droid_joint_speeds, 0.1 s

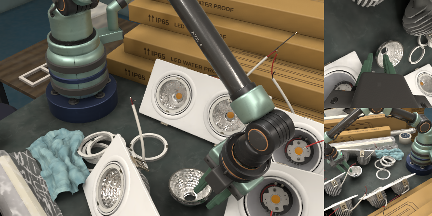R joints -11 57 68 78 88, 431 86 50, -38 -8 -92, -90 -21 39, 24. Camera 762 -181 581, -69 37 -62, 47 88 0

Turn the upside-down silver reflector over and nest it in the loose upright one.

[0.00, -0.16, 0.03, 0.01, 0.00, 0.70]
